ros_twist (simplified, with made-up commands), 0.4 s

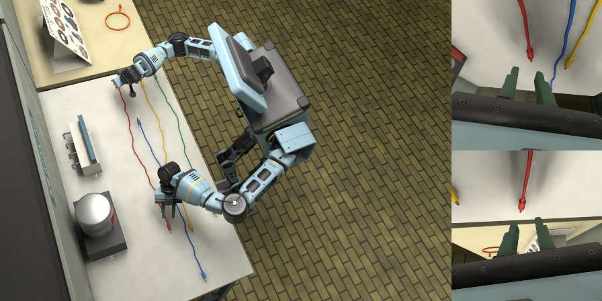R 555 -491 77, 20 -55 -81, 94 34 1, 29. L 565 254 81, 20 53 -82, -94 35 -1, 29. Base. Camera 773 802 1725, -30 -40 -87, -91 40 13

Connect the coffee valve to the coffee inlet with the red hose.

right_twist: {linear: {x: 0.001, y: -0.028, z: -0.065}, angular: {x: 0.00, y: 0.00, z: -0.02}}
right_gripper: {position: 0.029}
left_twist: {linear: {x: 0.007, y: 0.033, z: -0.068}, angular: {x: 0.00, y: 0.00, z: -0.02}}
left_gripper: {position: 0.029}
cmd_vel: {linear: {x: 0.000, y: 0.000}, angular: {z: 0.000}}
